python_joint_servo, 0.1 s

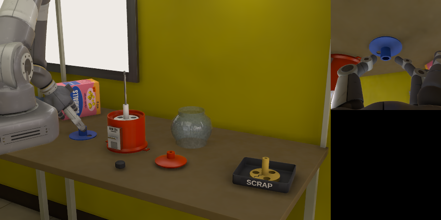R joints -47 46 16 114 -98 48 43, 444 402 52, 54 -6 -84, 18 98 4, 49, tips 0 -37 175, 30 124 157, 0 35 178, -30 119 162. Torso joints 728. Camera -275 -1084 591, 58 76 -29, 79 -61 -1
arm.servo_j([-0.818, 0.796, 0.284, 1.989, -1.707, 0.831, 0.747])
arm.gripper.move(0.049)
arm.move_thumb(0.000, -0.037, 0.175)
arm.move_index(0.030, 0.124, 0.157)
arm.move_middle(0.000, 0.035, 0.178)
arm.move_ring(-0.030, 0.119, 0.162)
torso.move(0.728)

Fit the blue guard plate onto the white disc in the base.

arm.servo_j([-0.816, 0.821, 0.272, 1.975, -1.732, 0.817, 0.768])
arm.move_ring(-0.030, 0.124, 0.156)
